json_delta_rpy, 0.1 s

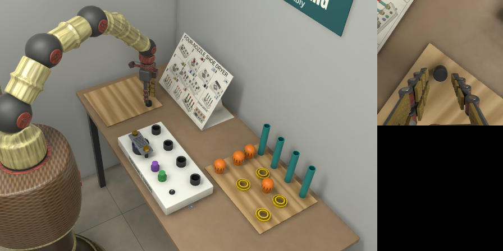R 587 461 815, 0 0 -100, -57 -82 1, 42. Base. Camera 228 -1116 2144, 25 68 -69, 95 -31 4

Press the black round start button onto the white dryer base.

{}
